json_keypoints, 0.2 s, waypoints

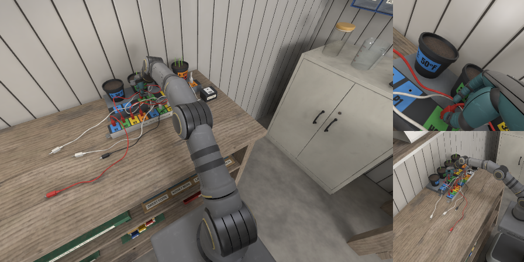R 718 5 82, 9 19 -98, 99 5 11, 11, tips 13 23 104, 13 56 105, 5 37 63. Base. Head -30 49. Camera 8 119 570, 57 -34 -75, -51 -86 0
{"arm": {"points": [706.5, -18.3, 198.8, 702.6, 4.3, 79.9, 733.2, 5.7, 83.2], "thumb": [12.8, 22.7, 104.4], "index": [12.8, 55.8, 105.3], "middle": [5.3, 36.5, 62.6]}, "base": [0.0, 0.0, 0.000], "head": [-0.532, 0.849]}

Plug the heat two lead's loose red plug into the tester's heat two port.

{"arm": {"points": [706.3, -24.0, 198.1, 703.3, 4.6, 80.6, 733.7, 4.8, 83.9], "thumb": [12.6, 22.4, 104.5], "index": [12.8, 56.2, 105.2], "middle": [5.3, 36.7, 62.1]}, "base": [0.0, -0.1, 0.000]}
